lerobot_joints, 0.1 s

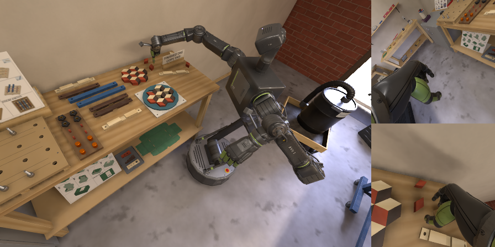R joints 103 52 -119 62 69 -85 103, 550 -549 107, 0 -1 -100, -1 -100 1, 29, tips 15 16 124, 15 77 125, 6 44 74, -10 40 66, -21 39 60. L joints 131 98 -91 126 84 -97 39, 335 430 282, 1 0 -100, -97 -26 -1, 29, tips 14 -16 124, 15 -77 125, 6 -43 74, -10 -41 66, -21 -39 59. Torso joints 420. Base. Camera 647 678 889, -23 -57 -79, -97 20 14
{"right_j1.pos": 103.5, "right_j2.pos": 51.7, "right_j3.pos": -119.2, "right_j4.pos": 62.4, "right_j5.pos": 68.8, "right_j6.pos": -84.6, "right_j7.pos": 103.1, "right_grip.pos": 30, "right_thumb_x.pos": 15.1, "right_thumb_y.pos": 16.4, "right_thumb_z.pos": 124.3, "right_index_x.pos": 15.2, "right_index_y.pos": 76.9, "right_index_z.pos": 125.4, "right_middle_x.pos": 6.5, "right_middle_y.pos": 43.5, "right_middle_z.pos": 74.1, "right_ring_x.pos": -9.9, "right_ring_y.pos": 40.0, "right_ring_z.pos": 66.1, "right_little_x.pos": -21.0, "right_little_y.pos": 38.9, "right_little_z.pos": 59.8, "left_j1.pos": 131.2, "left_j2.pos": 98.0, "left_j3.pos": -90.8, "left_j4.pos": 125.8, "left_j5.pos": 83.6, "left_j6.pos": -97.4, "left_j7.pos": 39.3, "left_grip.pos": 30, "left_thumb_x.pos": 14.5, "left_thumb_y.pos": -16.0, "left_thumb_z.pos": 124.4, "left_index_x.pos": 15.0, "left_index_y.pos": -76.9, "left_index_z.pos": 125.3, "left_middle_x.pos": 6.3, "left_middle_y.pos": -43.5, "left_middle_z.pos": 74.3, "left_ring_x.pos": -9.8, "left_ring_y.pos": -40.7, "left_ring_z.pos": 65.6, "left_little_x.pos": -21.1, "left_little_y.pos": -39.5, "left_little_z.pos": 59.0, "t1.pos": 420.4, "forward.pos": 0.0, "left.pos": 0.0, "turn_left.pos": 0.0}

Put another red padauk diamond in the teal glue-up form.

{"right_j1.pos": 102.9, "right_j2.pos": 52.3, "right_j3.pos": -119.2, "right_j4.pos": 61.7, "right_j5.pos": 67.9, "right_j6.pos": -81.4, "right_j7.pos": 96.1, "right_grip.pos": 30, "right_thumb_x.pos": 15.2, "right_thumb_y.pos": 16.8, "right_thumb_z.pos": 124.3, "right_index_x.pos": 15.2, "right_index_y.pos": 76.4, "right_index_z.pos": 125.4, "right_middle_x.pos": 6.4, "right_middle_y.pos": 43.7, "right_middle_z.pos": 74.4, "right_ring_x.pos": -9.9, "right_ring_y.pos": 40.0, "right_ring_z.pos": 66.2, "right_little_x.pos": -20.8, "right_little_y.pos": 39.0, "right_little_z.pos": 59.9, "left_j1.pos": 131.2, "left_j2.pos": 98.0, "left_j3.pos": -90.8, "left_j4.pos": 125.8, "left_j5.pos": 83.6, "left_j6.pos": -97.4, "left_j7.pos": 39.3, "left_grip.pos": 30, "left_thumb_x.pos": 14.6, "left_thumb_y.pos": -15.3, "left_thumb_z.pos": 124.4, "left_index_x.pos": 14.9, "left_index_y.pos": -76.7, "left_index_z.pos": 125.3, "left_middle_x.pos": 6.4, "left_middle_y.pos": -43.7, "left_middle_z.pos": 73.8, "left_ring_x.pos": -9.8, "left_ring_y.pos": -40.6, "left_ring_z.pos": 65.0, "left_little_x.pos": -21.7, "left_little_y.pos": -39.5, "left_little_z.pos": 58.5, "t1.pos": 420.4, "forward.pos": 0.0, "left.pos": 0.1, "turn_left.pos": 0.0}
